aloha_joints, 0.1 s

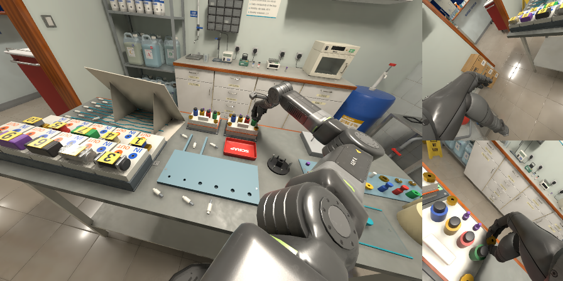R joints 121 105 -105 83 67 -64 26, 335 -740 73, 1 0 -100, 70 -72 1, 11, tips 8 35 123, 25 58 124, 7 64 125, -10 41 58, -21 40 53. L joints 74 112 -24 102 110 -96 2, 260 522 330, 0 0 -100, -100 0 0, 96, tips 15 12 123, 21 -106 124, 4 -106 125, -13 -107 122, -28 -104 102. Torso joints 232. Base. Head -48 38. Camera 97 -65 477, 47 -59 -66, -74 -67 7
[1.296, 1.955, -0.416, 1.773, 1.925, -1.668, 0.040, 1.00, 0.015, 0.012, 0.123, 0.021, -0.106, 0.124, 0.004, -0.106, 0.125, -0.013, -0.107, 0.122, -0.028, -0.104, 0.102, 2.104, 1.835, -1.825, 1.447, 1.170, -1.122, 0.458, 0.11, 0.008, 0.035, 0.123, 0.025, 0.058, 0.124, 0.007, 0.064, 0.125, -0.010, 0.041, 0.058, -0.021, 0.040, 0.053, 0.232, 0.000, 0.000, 0.000, -0.841, 0.655]

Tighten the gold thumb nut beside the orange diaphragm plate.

[1.297, 1.956, -0.418, 1.774, 1.925, -1.667, 0.040, 1.00, 0.015, 0.012, 0.123, 0.021, -0.106, 0.124, 0.004, -0.106, 0.125, -0.013, -0.107, 0.122, -0.028, -0.104, 0.102, 2.101, 1.827, -1.819, 1.438, 1.162, -1.139, 0.468, 0.00, 0.023, 0.057, 0.114, 0.022, 0.051, 0.121, 0.005, 0.049, 0.118, -0.010, 0.041, 0.057, -0.021, 0.041, 0.051, 0.232, 0.000, 0.000, 0.000, -0.840, 0.655]
